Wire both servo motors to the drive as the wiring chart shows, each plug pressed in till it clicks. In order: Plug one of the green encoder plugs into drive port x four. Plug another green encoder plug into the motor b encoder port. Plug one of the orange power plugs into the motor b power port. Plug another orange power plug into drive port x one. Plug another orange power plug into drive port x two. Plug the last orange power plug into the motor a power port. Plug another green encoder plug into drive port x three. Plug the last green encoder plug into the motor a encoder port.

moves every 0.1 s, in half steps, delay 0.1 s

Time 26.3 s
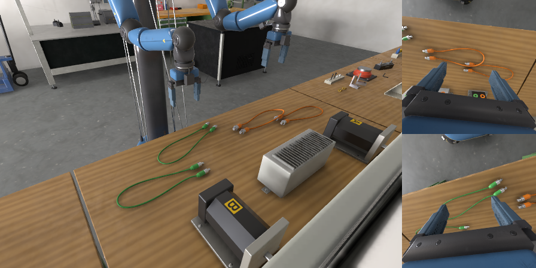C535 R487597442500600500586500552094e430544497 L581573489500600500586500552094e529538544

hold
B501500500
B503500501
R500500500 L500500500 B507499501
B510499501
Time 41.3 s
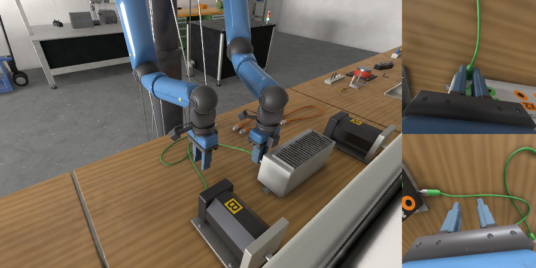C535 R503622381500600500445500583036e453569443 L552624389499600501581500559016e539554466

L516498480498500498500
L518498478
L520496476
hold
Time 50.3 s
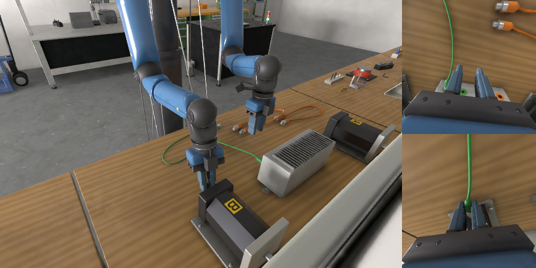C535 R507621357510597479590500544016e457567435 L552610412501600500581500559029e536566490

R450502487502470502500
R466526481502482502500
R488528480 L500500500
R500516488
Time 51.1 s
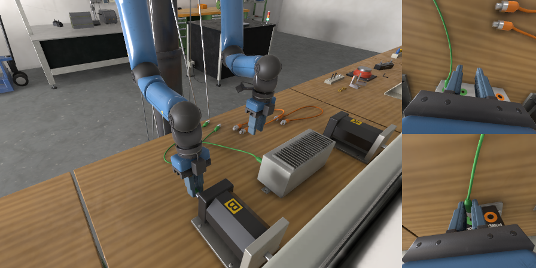C535 R499623353512598483581500559016e454567434 L552610412501600500581500559029e536566490

hold
hold
hold
hold
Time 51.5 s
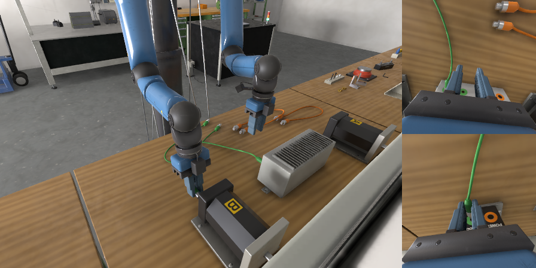C535 R499623353512598483581500559016e454567434 L552610412501600500581500559029e536566490

hold
hold
hold
hold
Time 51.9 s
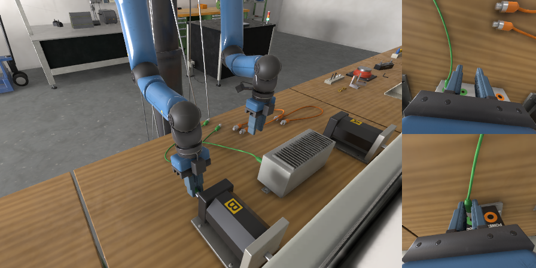C535 R499623353512598483581500559016e454567434 L552610412501600500581500559029e536566490

hold
hold
R502500498498500498500
R504500494
R506500490500500498500
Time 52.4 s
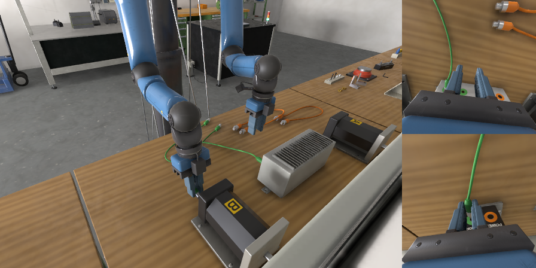C535 R499623353512598482581500559016e454567434 L552610412501600500581500559029e536566490

R510500488
R512500486
R512498484
R514498482
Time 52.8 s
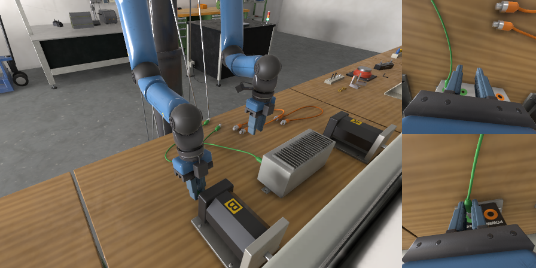C535 R501623350514597482581500559016e456567431 L552610412501600500581500559029e536566490

R516498478
R516496476
R516498478
R508498488
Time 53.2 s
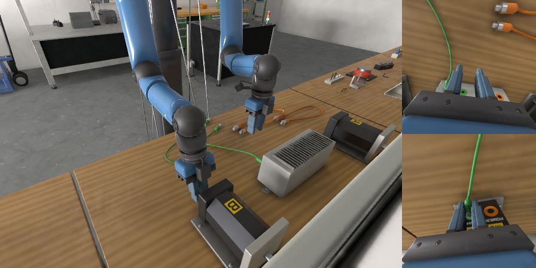C535 R502623348513598484581499559016e458565428 L552610413501600499581500559029e536566490

R502500496
R498500500
R498500504
R498500504
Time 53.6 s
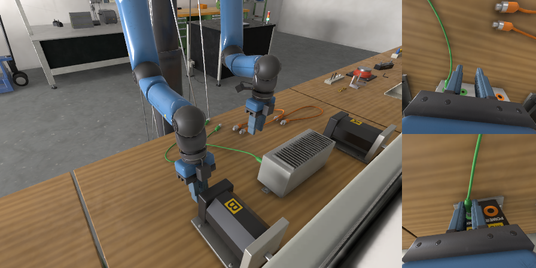C535 R502623348513598483580499559016e457566429 L552610412501600500581500559029e536566490

R498500504
hold
hold
R500500502500500500500
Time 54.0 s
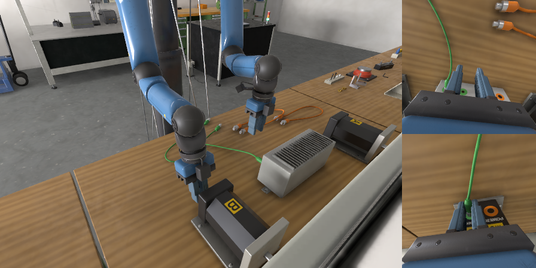C535 R502623348514597482581500559016e457566430 L552610412501600500581500559029e536566490

R500500502500500500513
hold
hold
hold
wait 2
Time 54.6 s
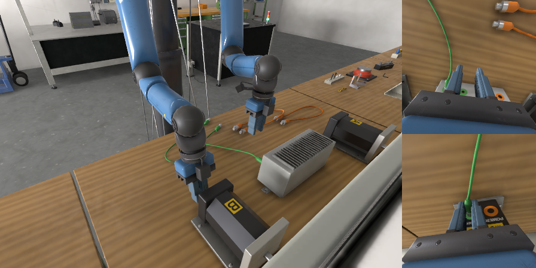C535 R502623348514597482581500559016e456566430 L552610412501600500581500559029e536566490

hold
R500498500
hold
hold
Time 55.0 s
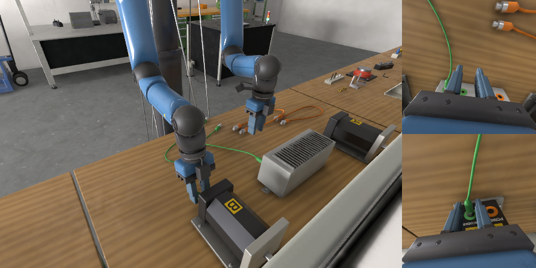C535 R502623348514597482581500559029e456566430 L552610412501600500581500559029e536566490

hold
hold
hold
hold
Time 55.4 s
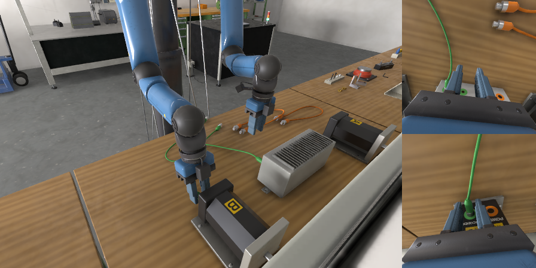C535 R502623348514597482581500559029e457566430 L552610412501600500581500559029e536566490

hold
hold
hold
hold
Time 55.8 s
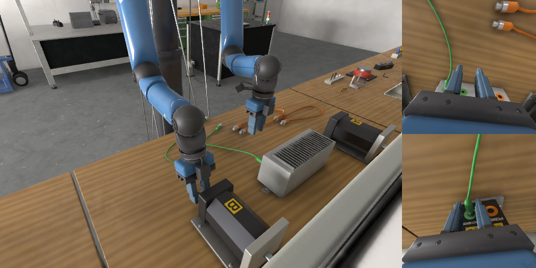C535 R502623348514597482581500559029e457566430 L552610412501600500581500559029e536566490

hold
hold
hold
hold
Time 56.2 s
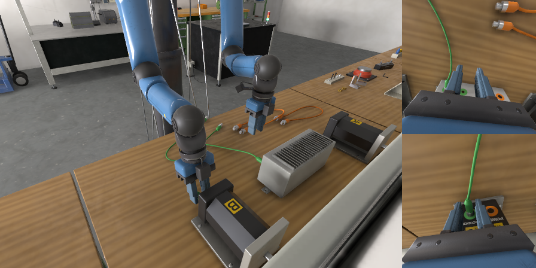C535 R502623348514597482581500559029e457566430 L552610412501600500581500559029e536566490

hold
R498496504
R492472518
R489448542500502500500
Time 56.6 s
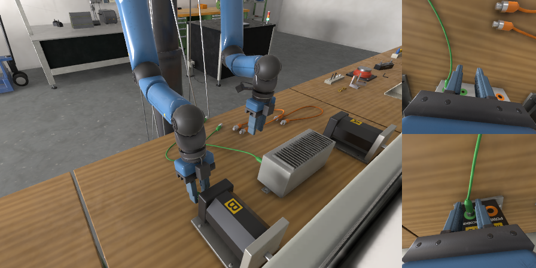C535 R502622349514597482581500559029e456566430 L552610412501600500581500559029e536566490

R489448588506512504500
R494464632512524508505
R500486652516534510500
R504502656520540510511
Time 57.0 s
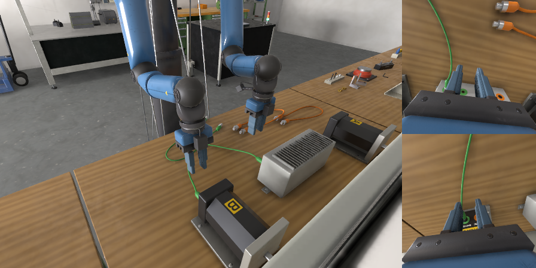C535 R500613371508599486587500549029e452569442 L552610412501600500581500559029e536566490

R506508654522544508500
R508510652524548506516
R508508652528548504500
R508508652528548504500
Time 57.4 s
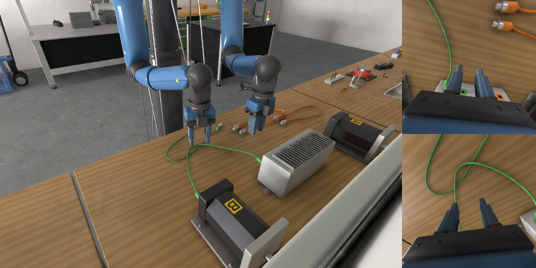C535 R501614404501600500599499516045e443570455 L552610412501600500581500559029e536566490

R510508654528548502500
R510508656528548498500
R512512656524544496500
R514524654522538494500
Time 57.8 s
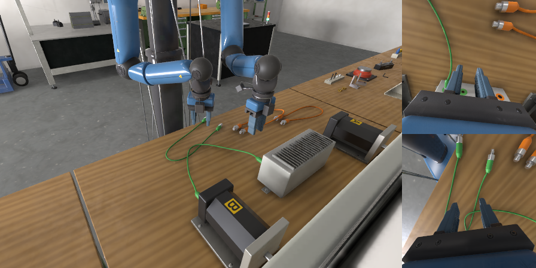C535 R504616437504598518598500481045e432570461 L552610412501600500581500559029e536566490

R514550634518528494500
R512574606512518496500
R509572570
R505554540504504500460
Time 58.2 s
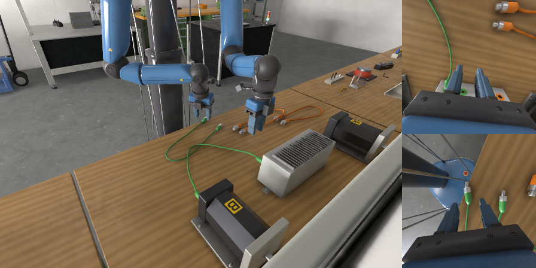C535 R506628463510596526593500464045e421568458 L552610412501600500581500559029e536566490

R504530518502502500460
R502510506502500498460
hold
hold
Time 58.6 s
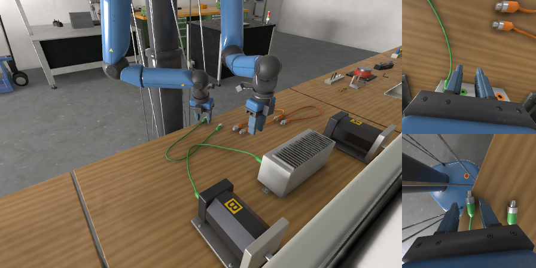C535 R507633467511596527593500463045e421568456 L552610412501600500581500559029e536566490

hold
hold
hold
hold
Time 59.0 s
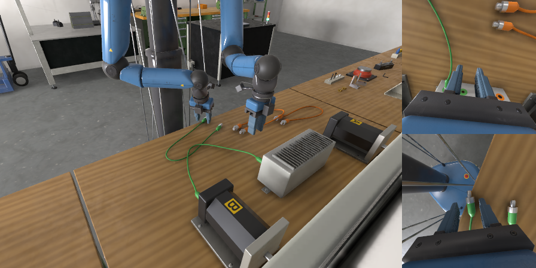C535 R507633467511596527593500463037e421568456 L552610412501600500581500559029e536566490

R500500500500500500470
hold
hold
hold
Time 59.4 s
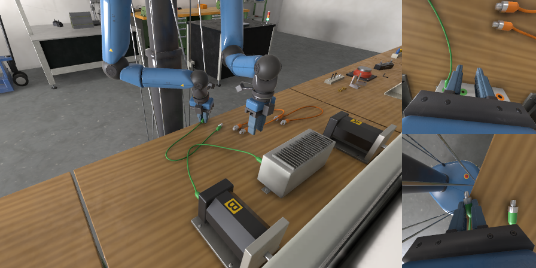C535 R507633467511596527593500463016e421568456 L552610412501600500581500559029e536566490

hold
hold
hold
hold
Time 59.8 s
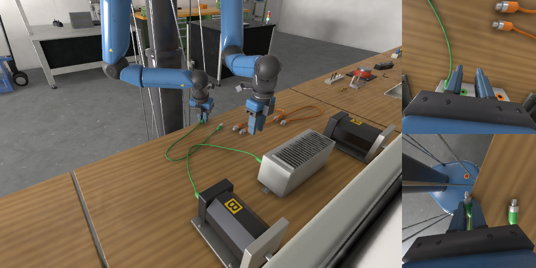C535 R507633467511596527593500463016e421568456 L552610412501600500581500559029e536566490

hold
hold
hold
hold
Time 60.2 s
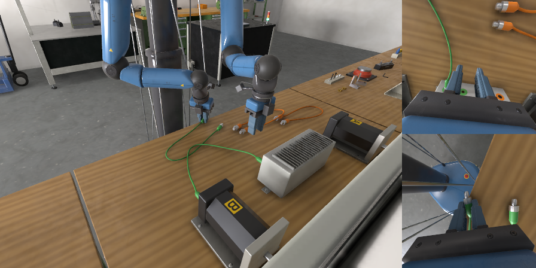C535 R507633467511596527593500463016e421568456 L552610412501600500581500559029e536566490

R484478488500498500500
R466456477500496500500
R453456467500494500500
R447466461498492502500
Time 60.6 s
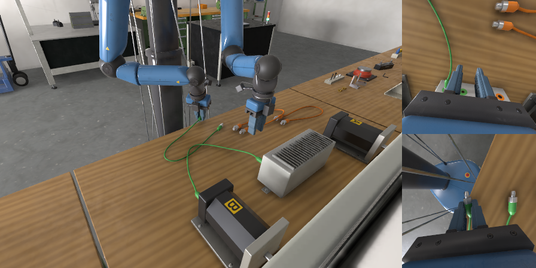C535 R502627463511595528594499465016e418567458 L552610412501600500581500559029e536566490

R439478453498490502500
R433488445500488500500
R429496439500486500500
R423500435498482502500
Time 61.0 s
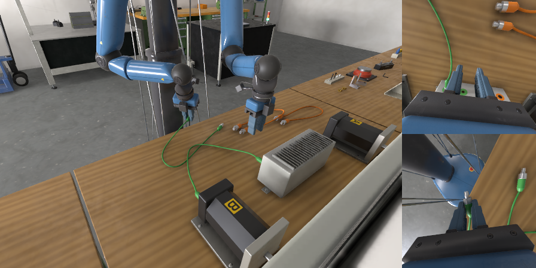C535 R488623452509595529596499473016e411564468 L552610412501600500581500559029e536566490

R421500429498478502500
R421500421498474502500
R423502411498470502500
R422502401498466502500
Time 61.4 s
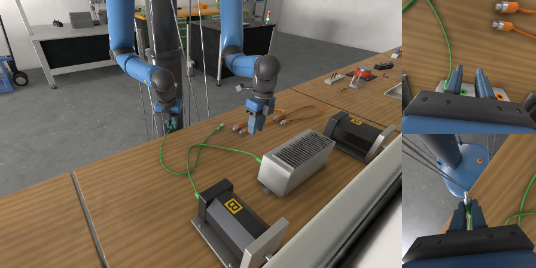C535 R471623436504595530599499489016e420563483 L552610412501600500581500559029e536566490

R418500397498460502500
R412500397498454504500
R408500399498448504500
R405498405500444502500
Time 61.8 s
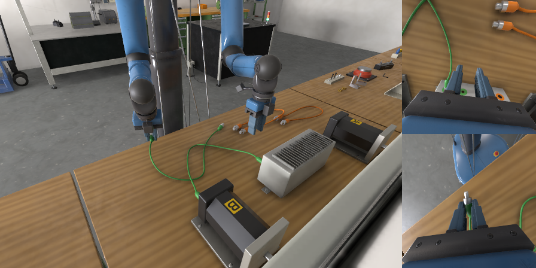C535 R454623414495596529598499521016e437567477 L552610412501600500581500559029e536566490

R401498414500440502500
R399500418498436502500
R399500420498432502500
R399498420498428504500
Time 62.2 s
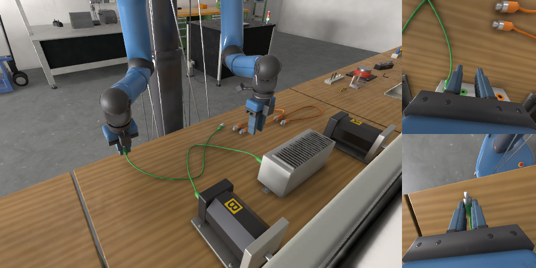C535 R432623395484596524579498562016e443570463 L552610412501600500581500559029e536566490

R403498424498426504500
R407498425498426502500
R411500429498426502500
R415504433498426502500
